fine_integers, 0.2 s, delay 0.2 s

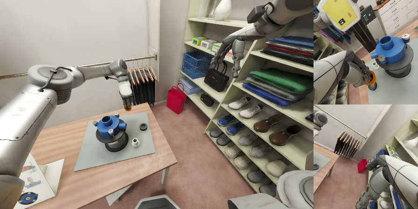R 499 -324 527, 0 0 -100, 100 0 0, 104, tips 9 -10 133, 25 112 135, 7 113 135, -11 113 131. L 654 111 239, 1 0 -100, 96 28 1, 1, tips 17 -43 134, 26 -57 135, 7 -62 135, -11 -47 60. Base. Camera 139 -13 699, 73 -10 -68, -13 -99 0
49885,-32400,52724,-22193,-22195,9,10370,876,-996,13308,2489,11224,13492,652,11267,13535,-1138,11307,13135,65356,11100,23867,18861,25064,68,110,1724,-4262,13407,2597,-5740,13543,653,-6245,13544,-1103,-4672,6012,0,0,0

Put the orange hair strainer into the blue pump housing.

49908,-32447,52704,-22203,-22203,-3,10370,876,-994,13308,2491,11222,13493,654,11266,13535,-1140,11305,13135,61709,14426,30407,21199,23180,44,0,1910,-6281,12619,2372,-4892,13225,554,-4945,12944,-1101,-4676,6006,-3,-6,0
